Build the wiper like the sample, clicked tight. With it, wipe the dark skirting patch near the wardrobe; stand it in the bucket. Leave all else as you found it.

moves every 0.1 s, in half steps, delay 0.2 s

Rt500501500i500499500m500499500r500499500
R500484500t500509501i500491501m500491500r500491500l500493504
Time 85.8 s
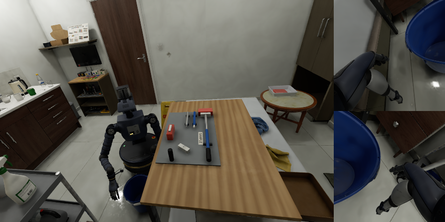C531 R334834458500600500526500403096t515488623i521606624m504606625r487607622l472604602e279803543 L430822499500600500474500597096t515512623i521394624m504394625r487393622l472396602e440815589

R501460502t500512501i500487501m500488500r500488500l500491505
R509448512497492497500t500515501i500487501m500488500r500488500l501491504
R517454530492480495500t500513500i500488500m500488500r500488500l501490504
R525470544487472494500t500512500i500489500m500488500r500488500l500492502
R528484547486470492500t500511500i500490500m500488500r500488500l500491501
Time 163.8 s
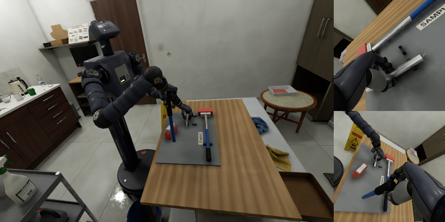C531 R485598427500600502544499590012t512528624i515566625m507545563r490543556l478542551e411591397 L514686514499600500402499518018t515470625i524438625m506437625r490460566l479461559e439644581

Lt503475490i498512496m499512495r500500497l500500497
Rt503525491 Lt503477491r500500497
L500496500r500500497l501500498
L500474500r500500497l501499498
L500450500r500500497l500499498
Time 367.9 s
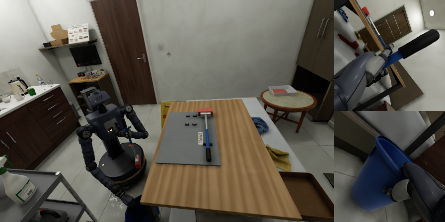C531 R376839433532592477581460456000t517536624i521551625m505550623r487548622l473551609e279770491 L385697494518472406403510478000t564403578i522461561m506461552r488463547l472465552e397764575

R468490586r502491495
R470492586496496495500
R468496586497496497500
R467500585497494497500
R467502585497494497500
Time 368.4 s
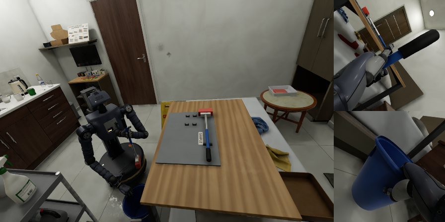C531 R367836455534591477581459459000t517536624i521551625m505550623r488548622l472551609e267771511 L385697494518472406403511478000t564403578i522461561m506461552r488463547l472465552e397764575

R467504585497494497500
R468508586499494496500t504549467l500498499
R469518582499494498500
R475540565498496501500
R482558545499498503500m500494497l501498500
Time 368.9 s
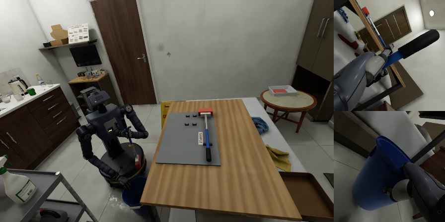C531 R358838477535591479584459463000t517536624i521551625m505550623r488548622l472551609e258767525 L385697494518472406403511478000t564403578i522461561m506461552r488463547l472465552e397764575

R492550524
R497530510
Rt504549468l500496499
R498504501
R498504501
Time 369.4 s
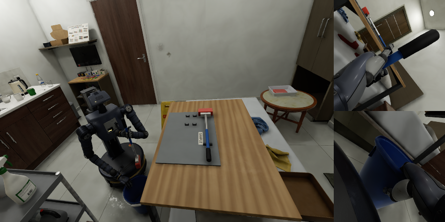C531 R356848483533592479585461464000t517537624i521552625m504550623r488548622l472551609e260767526 L385697494518472406403510478000t564403578i522461561m506461552r488463547l472465552e397764575

hold
R500496500
R500496500
hold
hold
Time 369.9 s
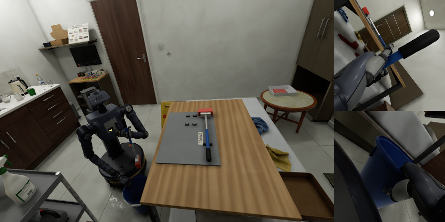C531 R356848483534592479585461464000t517537624i521552625m504550623r488548622l472550609e260767526 L385697494518472406403511478000t564403578i522461561m506461552r488463547l472465552e397764575

R500496500t503548468m500495498l501498499
hold
hold
R500498500
R500496500499500498500
hold
